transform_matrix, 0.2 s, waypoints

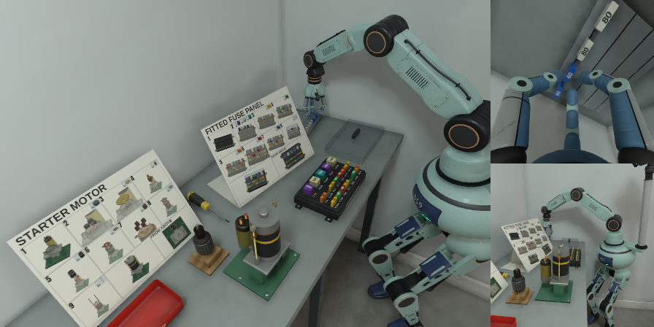R 263 -547 65, 0 1 -100, 79 -61 -1, 25, tips 0 -23 147, 17 10 147, -16 9 146. Base. Camera 687 688 774, -5 -80 -60, -99 14 -10
matrix: 0.614 0.789 -0.003 0.263 0.789 -0.614 0.005 -0.547 0.002 -0.006 -1.000 0.065; gripper: 0.025; thumb: 0.000 -0.023 0.147; index: 0.017 0.010 0.147; middle: -0.016 0.009 0.146
base: 0.000 0.000 0.000

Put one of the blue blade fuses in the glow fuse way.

matrix: 0.614 0.789 -0.006 0.263 0.789 -0.614 0.008 -0.547 0.002 -0.009 -1.000 0.061; gripper: 0.026
